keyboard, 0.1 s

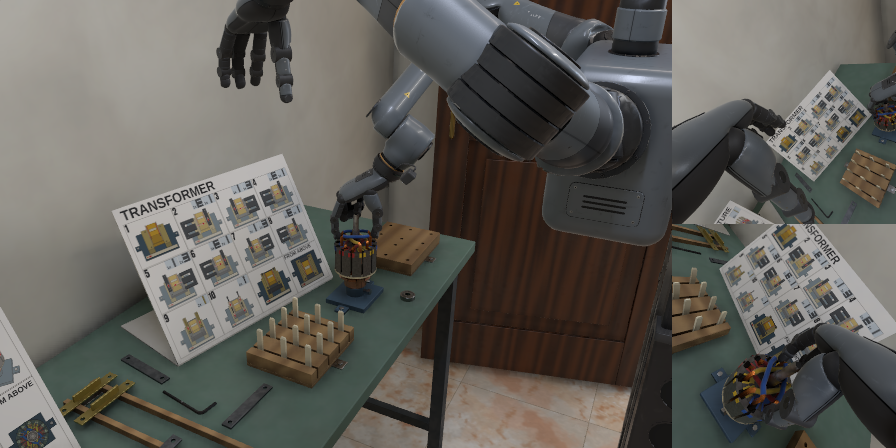R 40 551 1150, 0 100 2, -99 0 10, 39, tips 17 9 124, 27 85 126, 6 45 65, -13 41 58. L -99 188 867, 0 100 0, 54 0 -84, 96, tips 17 13 122, 29 -106 123, 6 -107 125, -18 -107 121. Base. Camera 704, 0 42 91, 100 0 0

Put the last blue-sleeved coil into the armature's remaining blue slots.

R> x15 index 0 1 0
